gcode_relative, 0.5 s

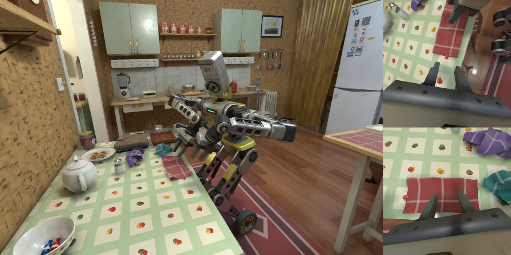R 438 141 830, 60 -12 -79, 2 -99 16, 48. L 419 325 876, 32 -47 -82, -90 11 -41, 37. Base. Camera 796 984 1268, -45 -84 -31, -87 48 -4

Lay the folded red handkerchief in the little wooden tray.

T1 G91 G1 X12.1 Y14.8 Z3.8 A8.2 B1.6 C-10.6 S47.8
T2 G91 G1 X0.7 Y7.3 Z13.1 A-0.9 B4.3 C-0.5 S39.8
